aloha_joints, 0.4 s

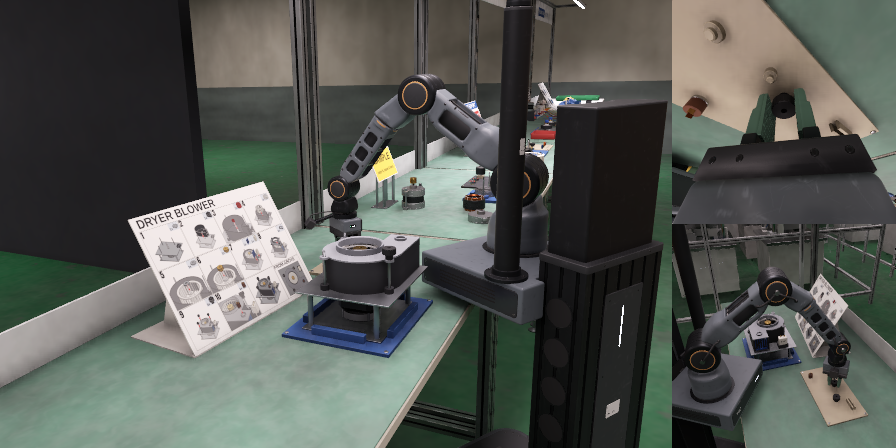R joints -28 45 99 0 36 -57, 481 222 33, 0 0 -100, 100 -10 0, 26. Torso joints 529. Base. Camera -864 1072 550, 82 -50 -26, -53 -85 -3
[-0.483, 0.780, 1.724, 0.005, 0.635, -0.994, 0.28, 0.529, 0.000, 0.000, 0.000]

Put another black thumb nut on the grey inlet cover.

[-0.490, 0.710, 1.745, 0.004, 0.685, -1.005, 0.00, 0.529, 0.000, 0.000, 0.000]
